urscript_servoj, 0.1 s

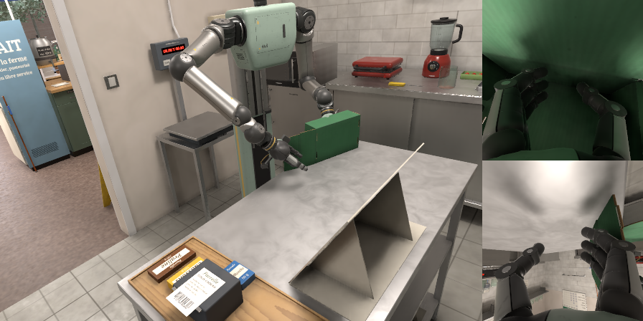R joints 71 60 -110 89 -19 22 -40, 544 -235 927, 23 68 -70, -95 31 -1, 60, tips 0 -40 145, 23 37 146, 0 38 146, -23 38 147. L joints -13 15 -27 114 -7 -55 -60, 463 53 887, 57 -30 -77, 22 95 -20, 45, tips 0 33 145, 23 -31 146, 0 -31 147, -23 -32 146. Torso joints 883. Base. Camera 1393 -991 1516, -78 45 -44, 55 83 -11
servoj([1.2351, 1.0503, -1.9155, 1.5559, -0.3314, 0.3900, -0.6978]) # right
rq_move(134) # right
set_thumb([0.000, -0.040, 0.145]) # right
set_index([0.023, 0.037, 0.146]) # right
set_middle([0.000, 0.038, 0.146]) # right
set_ring([-0.023, 0.038, 0.147]) # right
servoj([-0.2250, 0.2544, -0.4681, 1.9881, -0.1167, -0.9668, -1.0508]) # left
rq_move(163) # left
set_thumb([0.000, 0.033, 0.145]) # left
set_index([0.023, -0.031, 0.146]) # left
set_middle([0.000, -0.031, 0.147]) # left
set_ring([-0.023, -0.032, 0.146]) # left
set_torso([0.883])
set_base([0.000, 0.000, 0.0000])

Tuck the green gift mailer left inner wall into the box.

servoj([1.1855, 1.1200, -1.8920, 1.6980, -0.2715, 0.2377, -0.6288]) # right
rq_move(132) # right
set_index([0.023, 0.038, 0.146]) # right
servoj([-0.2169, 0.2578, -0.4915, 1.9566, -0.0764, -0.9527, -1.0721]) # left
rq_move(161) # left
set_index([0.023, -0.031, 0.148]) # left
set_middle([0.000, -0.031, 0.146]) # left
set_ring([-0.023, -0.031, 0.146]) # left
